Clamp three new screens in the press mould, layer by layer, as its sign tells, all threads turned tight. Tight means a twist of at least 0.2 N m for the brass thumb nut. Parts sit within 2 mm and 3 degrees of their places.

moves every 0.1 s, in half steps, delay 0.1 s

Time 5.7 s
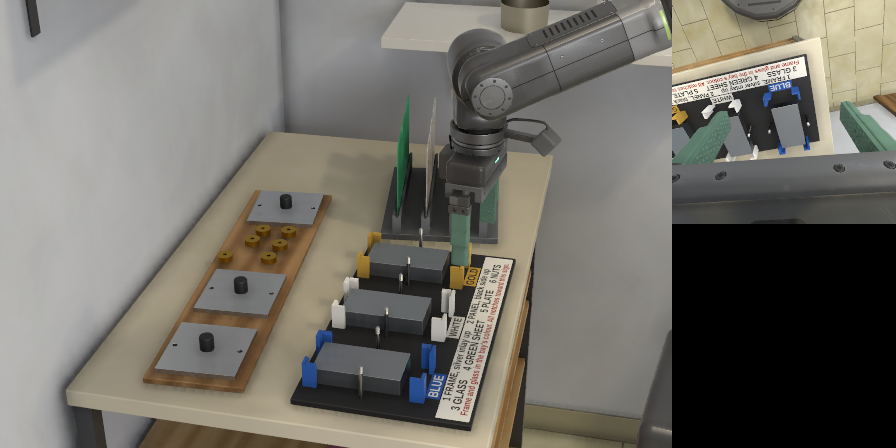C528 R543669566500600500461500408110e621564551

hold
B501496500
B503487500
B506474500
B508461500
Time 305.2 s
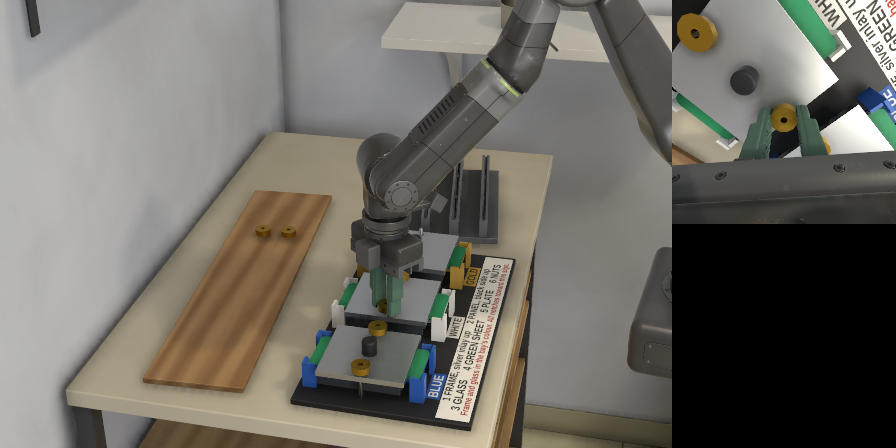C528 R516719605500600500553500415024e573588598

R503500500500604500500
R503500500498604501500
R503500500498604501500
R503500500500604500500
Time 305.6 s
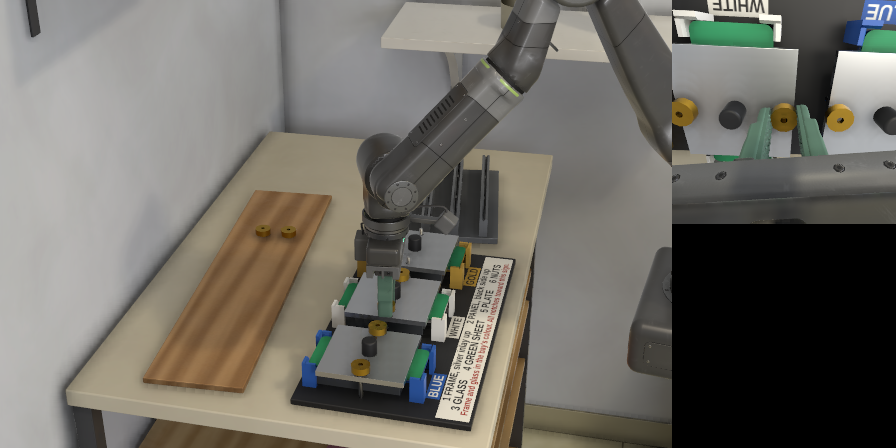C528 R516719605500600500477500403024e573588598

R503500500500602500500
R503500500500602500500
R503500500500604500500
R503500500500604500500
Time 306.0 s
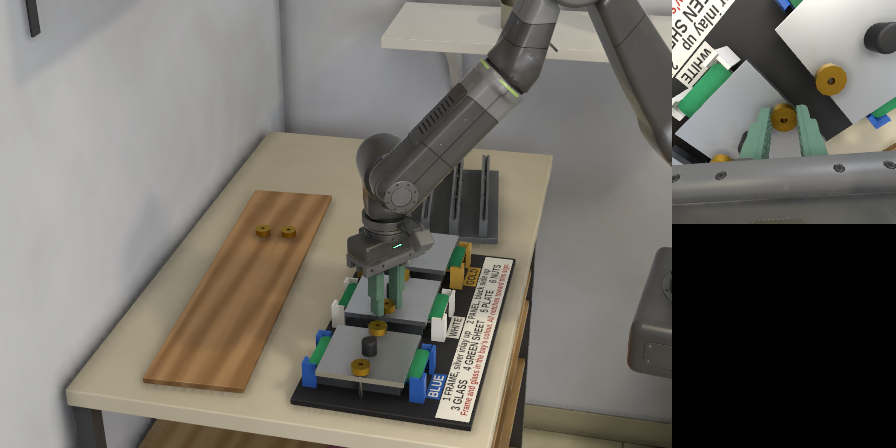C528 R516719605500600500416500447024e573588598

R503500500500604500500
R503500500500604500500
R503500500500604500500
R503500500500604500500
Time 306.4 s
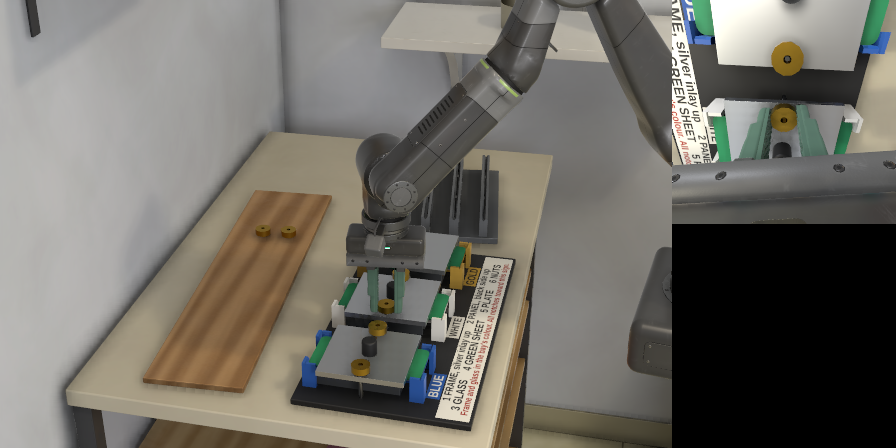C528 R516719605500600500402500522024e573588598

R503500500500604500500
R503500500500604500500
R503502500500596500510
R503502500500560500500
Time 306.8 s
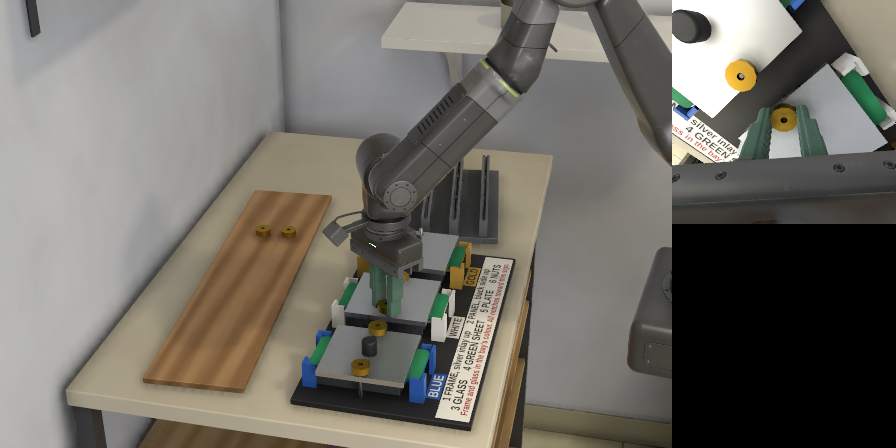C528 R516719605500600500446500584024e573588598

R503502500500522500500
hold
hold
hold
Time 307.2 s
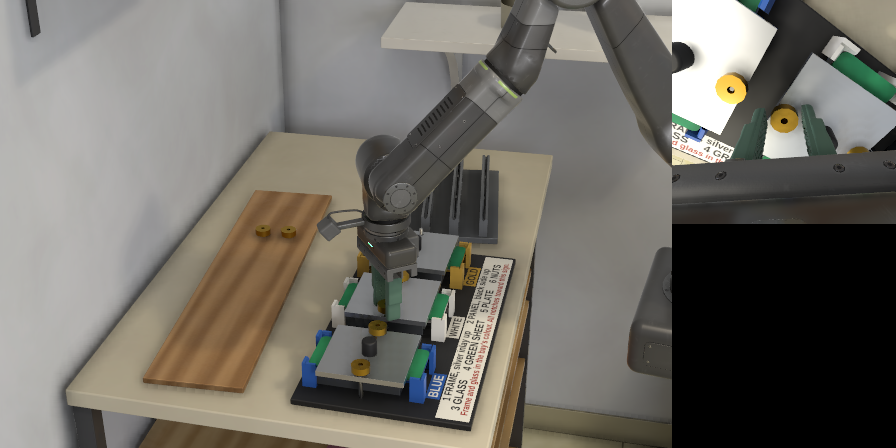C528 R516720605501600500462500592034e572588598

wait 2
R501496502500454500500
R501496502500408500500
R503498500498392501500
R503500500498390501500
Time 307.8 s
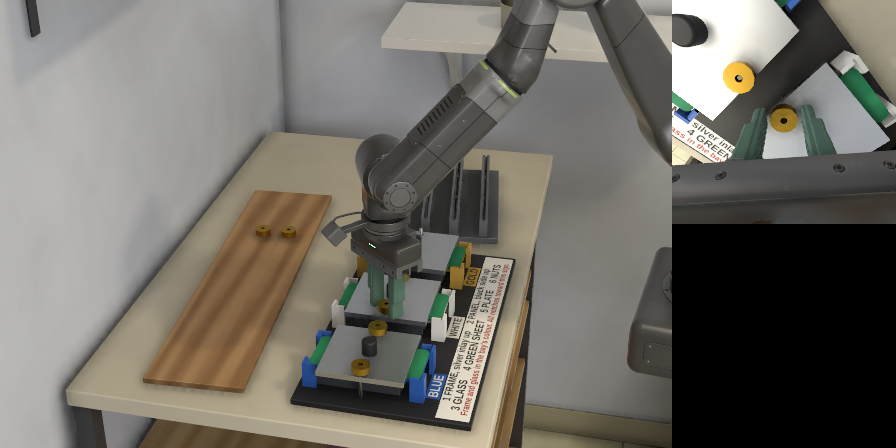C528 R516720605501600500433500575034e573588598

R504498502500390500500
R504498502500390500500
R503498500500390500500
R501498502500390500500
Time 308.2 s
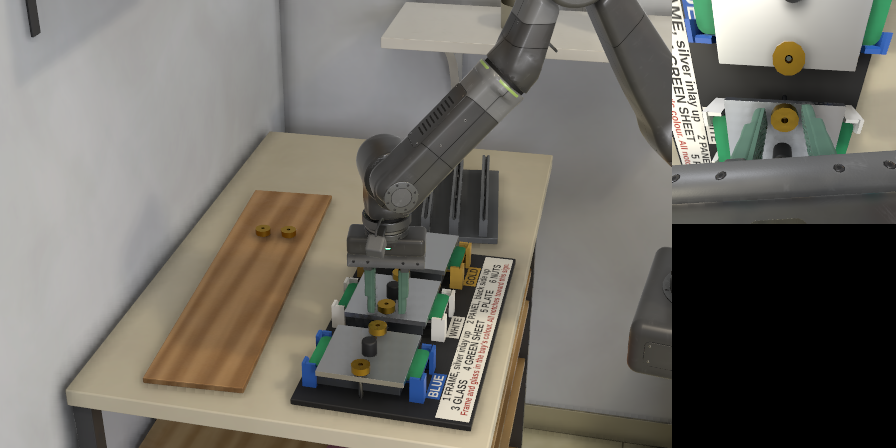C528 R516720605500600500400500501034e573588598

R501498502500390500500
R503498500500390500500
R503498500500390500500
R503498500500390500500
